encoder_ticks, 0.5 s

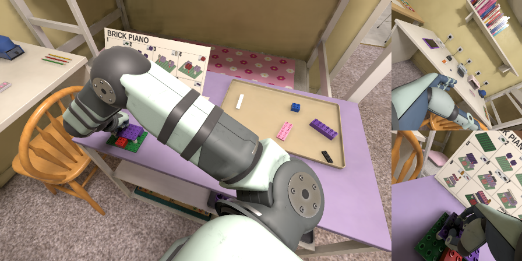R joints 119 -10 19 81 47 -15 64, 600 -167 35, 15 11 -98, 41 -91 -4, 6, tips 15 26 90, 15 50 92, 5 38 53, -9 37 47. L joints 150 38 -21 142 -67 50 17, 501 261 257, 78 -62 9, -61 -73 31, 81, tips 13 10 103, 18 -89 104, 3 -89 105, -11 -90 102. Torso joints 624. Base. Head -47 53. Camera 104 -53 589, 40 -44 -80, -74 -68 0
3404,1931,2261,2972,2578,1878,2776,6,15,26,90,15,50,92,5,38,53,-9,37,47,3755,2486,1811,3660,1285,2613,2240,81,13,10,103,18,-89,104,3,-89,105,-11,-90,102,624,0,0,2048,1509,2653

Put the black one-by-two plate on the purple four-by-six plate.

3412,1931,2263,2974,2579,1873,2773,8,15,24,90,15,52,92,5,38,52,-8,36,47,3756,2486,1810,3661,1284,2612,2239,81,13,10,103,18,-89,104,3,-89,105,-11,-90,102,624,0,0,2048,1510,2653
